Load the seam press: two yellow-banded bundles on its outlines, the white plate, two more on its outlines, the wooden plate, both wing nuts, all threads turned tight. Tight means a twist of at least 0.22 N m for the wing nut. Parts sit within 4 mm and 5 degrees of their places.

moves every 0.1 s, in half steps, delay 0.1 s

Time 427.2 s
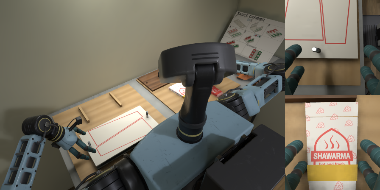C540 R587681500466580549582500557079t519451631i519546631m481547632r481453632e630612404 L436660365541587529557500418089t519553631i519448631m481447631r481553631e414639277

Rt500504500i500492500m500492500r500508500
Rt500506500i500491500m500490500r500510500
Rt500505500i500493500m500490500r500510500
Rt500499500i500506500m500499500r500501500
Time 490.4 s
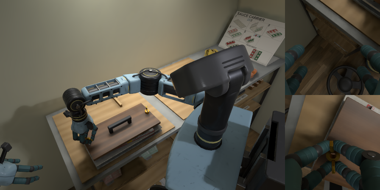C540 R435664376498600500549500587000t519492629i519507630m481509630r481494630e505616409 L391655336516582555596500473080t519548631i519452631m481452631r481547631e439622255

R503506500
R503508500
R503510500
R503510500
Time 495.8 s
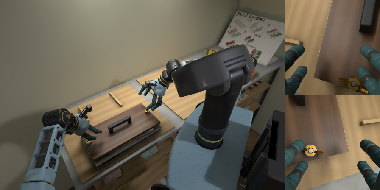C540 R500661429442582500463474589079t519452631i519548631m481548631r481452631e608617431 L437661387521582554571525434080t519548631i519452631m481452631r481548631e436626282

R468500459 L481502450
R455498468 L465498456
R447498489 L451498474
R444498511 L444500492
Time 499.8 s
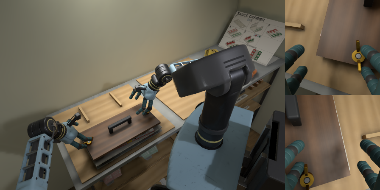C540 R487663426443582500463474589079t519452631i519548631m481548631r481447630e594618440 L425663381521582554571525434080t519548631i519452631m481452631r481554630e436627278

R524500546r500505502 L507500548r500494501
R541502536r500507502 L528500545r500492501
R556502516r500508502 L547500533r500492501
R562504497r500508501 L560500518r500491501
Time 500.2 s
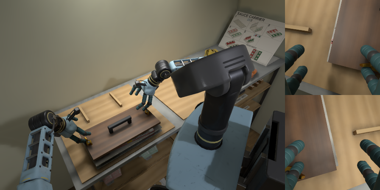C540 R489663434442582500463474589079t519452631i519548631m481548631r481447631e597618438 L424663388521582553571525434080t519548631i519452631m481452631r481553630e437627287

R559504475e552500468 L564500495
R546502458 L556500475e496500466
R525498447r500499500 L540500458r500502500e495498453
R501498445r500497500 L522502447r500506500
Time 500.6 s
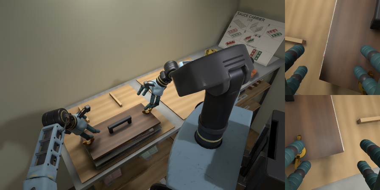C540 R498663432442582501464474589079t519452631i519548631m481548631r481457632e607617432 L434663390520582554571526434080t519548631i519452631m481452631r481541631e437627285

R479498451r500495499 L498502445r500509500
R463498460r500493499 L477502448r500511500
R450496478r500492499 L455500463r500508499
R442498496r500494499 L443500479r500505499
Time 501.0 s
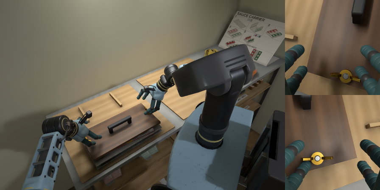C540 R497663424442582501463474589079t519452631i519548631m481548631r481456631e604617434 L436663382520582554571526434080t519548631i519452631m481452631r481546631e436627276

R445498520r500496500 L441498500
R455498536r500498500 L446498518r500501500
R477498549 L460498534r500499500
R497500552r500503501 L480500546r500497501
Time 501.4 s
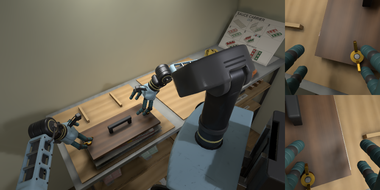C540 R487663426443582500463474589079t519452631i519548631m481548631r481447630e594618440 L426663380521582554571525434080t519548631i519452631m481452631r481553630e436627278

R521500546r500505501 L504500548r500495501
R537502537r500507501 L524502546r500493501
R553502519r500508501 L544502536r500492501
R561504501r500508501 L559502522r500491501
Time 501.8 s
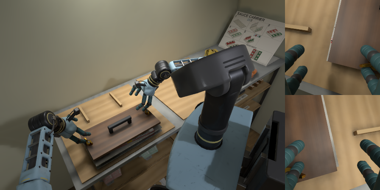C540 R488663433442582500463474589079t519452631i519548631m481548631r481447631e597618438 L424663388521582553571525434080t519548631i519452631m481452631r481554630e437626286

R560504480 L564500501r500494501
R550502465r500502500 L559500484
R531498469r500499500 L540500479
R514498479r500497500 Lr500505500
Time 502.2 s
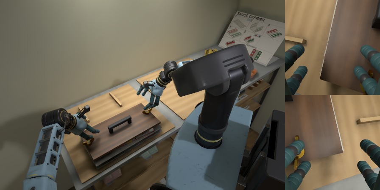C540 R498664432442582500464474589079t519452631i519548631m481548631r481457632e607617432 L434663390520582554571526434080t519548631i519452631m481452631r481541632e437627285

Rr500495499 Lr500507499
Rr500494499 Lr500508499
Rr500493499 Lr500509499
Rr500493499 Lr500510499
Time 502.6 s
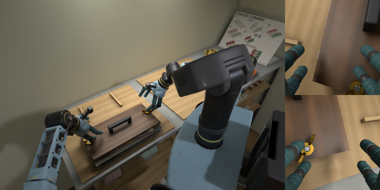C540 R500664430442582500463474589079t519452631i519548631m481548631r481457631e608616431 L436664389520582553571526434080t519548631i519452631m481452631r481542632e436627284

Rr500493499 L500500494
Rr500494499 Lr500509499
Rr500494500
Rr500495500
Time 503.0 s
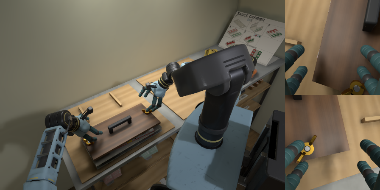C540 R500664430442582500463474589079t519452631i519548631m481548631r481452631e608616431 L436664389520582553571525434080t519548631i519452631m481452631r481548631e436627284

hold
Lr500503499
Rt500504500i500497500m500496500r500501500 L500498497t500497500i500505500m500504500r500499500
R502480496t500512500i500489500m500488500r500512500 L502478496500496500500t500488500i500513500m500512500r500488500
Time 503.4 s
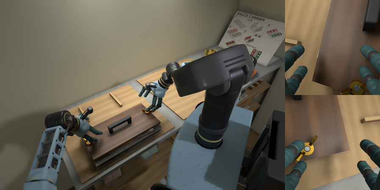C540 R500664430442582500463474589079t519452631i519548631m481548631r481450631e608616431 L436664389520582554571525434080t519548631i519452631m481452631r481551631e436627284

R500460494502504496500t500512500i500489500 L500456494499490501500i500513500m500512500r500487500
R501454486499518482500t500512500i500489500m500488500r500512500 L502452490493468501500t500488500i500513500m500512500r500487500
R498468474499536463500t500512500i500488500m500488500r500512500 L503468489487442501500t500488500i500512500m500512500r500488500
R496486469495550450500t500512500i500488500m500488500r500512500 L503488486482422501500t500488500i500512500m500512500r500488500e497454503
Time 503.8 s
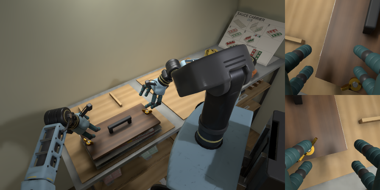C540 R500659429445584502465475590058t519464631i519538631m481537631r481460631e606616432 L436658388516583554575525439056t519537631i519464631m481463631r481540631e436624283

R494498467491556443500t500507500i500488500m500489500r500512500 L502494485480414502500t500490500i500510500m500511500r500488500
R496508466484558444500t500505500i500494500m500495500r500510500 L504496483480412499500i500505500m500505500r500489500
R497516465478556447500t500503500i500495500m500496500r500505500e374502535 L505498485480410496500i500504500m500505500r500495500e505476520
R497518470479548457500i500497499m500497499 L505498485482410492500i500500501m500501500e511470550
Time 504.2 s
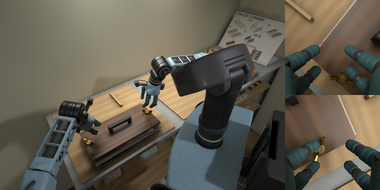C540 R500658425476597509489488599035t519474631i519526631m481525631r481473631e585617443 L436657386491589545596520479033t519524631i519475631m481474631r481527631e436616285

R498516477483536467500t500507498i500488497m500488497r500510497 L503500486482410489500t500496499i500506499m500506499r500496499
R501510486488522481500t500501500i500499500m500499500r500502500 L501500486482410487500t500499500i500501500m500501500r500498500
Rt500499500 L501500486484410485500
L502502485488412484500t500502500
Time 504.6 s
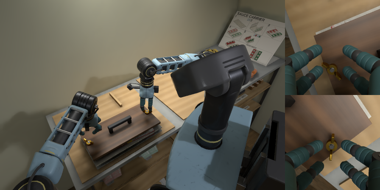C540 R500661420499600501512499599023t519480630i519519630m481519630r481480630e571618446 L436657383477594526594515530027t519521631i519478631m481478631r481523631e438612293

L501504483489412483500t500501500
L498506483494412481500
R500500497 L498508483495410480500
L499508484498412480500
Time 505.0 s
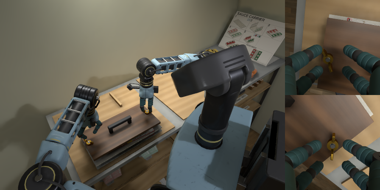C540 R500661420500600500513500599030t519477631i519523631m481523631r481477631e571618446 L436658380479598507567510573029t519523631i519477631m481477631r481523631e440611300

L499510482501412480500
L499510482504412480500
L498510480506414480500
L498508483506426483500
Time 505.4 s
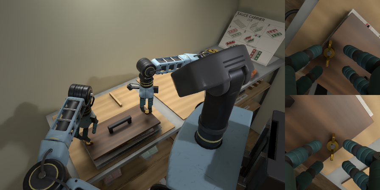C540 R500662420500600500513500599030t519477631i519523631m481523631r481477631e571618446 L436660378490600498521504598029t519523631i519477631m481477631r481523631e441613302

L498508486505442487500
L500504492503462492500
hold
hold
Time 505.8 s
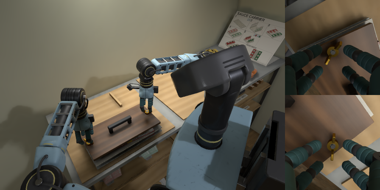C540 R500662420500600500513500599030t519477631i519523631m481523631r481477631e571618446 L435662375499600499483501599029t519523631i519477631m481477631r481523631e440615300

hold
R500510497501506499500t500503500i500496500m500496500r500504500 L499512499500516500500t500497500i500503500m500504500r500497500
R499522499501510499500t500504500i500494500m500495500r500505500 L499524499501532501500t500495500i500505500m500505500r500495500
R499530499501510499500t500504500m500495500r500505500 L499530499501544501500m500505500
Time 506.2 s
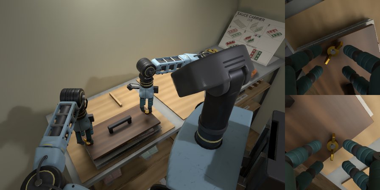C540 R500662420500600500514500599029t519477631i519522631m481523631r481478631e571618446 L435662375500600499482501598028t519523631i519478631m481477631r481523631e440615299

R499530499500506500500t500504500i500494500m500495500r500505500 L499528499501546501500t500495500i500505500m500505500r500495500
R500522497t500504500i500494500m500495500r500505500 L500522497501546499500t500495500i500505500m500505500r500495500
R501514499500502500500t500504500i500494500m500495500r500505500 L500516497501544499500t500501500m500499500
R500508497t500504500i500494500m500495500r500505500 L500510497501532499500t500502500i500505500m500498500r500495500
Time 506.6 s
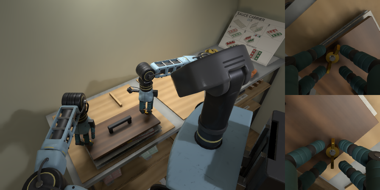C540 R500667420501600500519500598017t519482631i519515631m481517631r481484631e571620446 L435667376500600500509500600017t519517631i519483631m481483631r481517631e440617299

R500504497500504500500t500504500i500494500m500495500r500505500 L500504497501522501500i500505500r500495500
R500502497500522500500t500504500i500494500m500495500r500505500 L502502496500530500500m500499500
R501500499500546500500t500504500i500494500m500495500r500505500 L503500497500544500500i500505500r500495500
R501500499500580500500t500504500i500500499m500495500r500505500e501494501 L503498497500556500500i500505500r500495500
